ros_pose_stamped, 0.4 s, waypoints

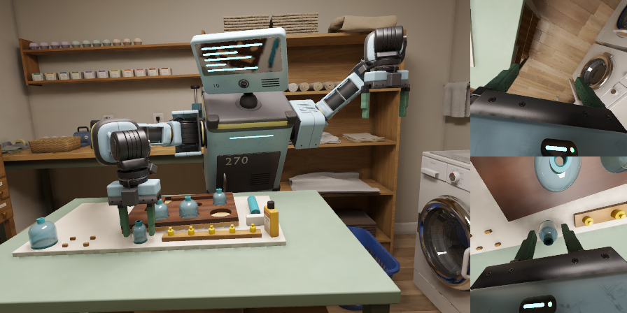R 593 -380 41, 0 1 -100, 17 99 1, 50. L 493 332 281, 0 0 -100, 0 100 0, 110. Base. Camera 1310 -259 344, -97 16 -19, 17 98 -4
right_pose: {position: {x: 0.5932, y: -0.3796, z: 0.0405}, orientation: {x: 0.085, y: 0.996, z: 0.003, w: 0.002}}
right_gripper: {position: 0.0502}
left_pose: {position: {x: 0.4925, y: 0.3315, z: 0.2815}, orientation: {x: 0.000, y: 1.000, z: 0.000, w: 0.000}}
left_gripper: {position: 0.1100}
base: {forward: 0.0000, left: 0.0000, turn_left: 0.000}

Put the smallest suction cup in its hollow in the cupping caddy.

right_pose: {position: {x: 0.5932, y: -0.3796, z: 0.0386}, orientation: {x: 0.085, y: 0.996, z: 0.003, w: 0.002}}
right_gripper: {position: 0.0292}
base: {forward: -0.0001, left: -0.0001, turn_left: 0.000}
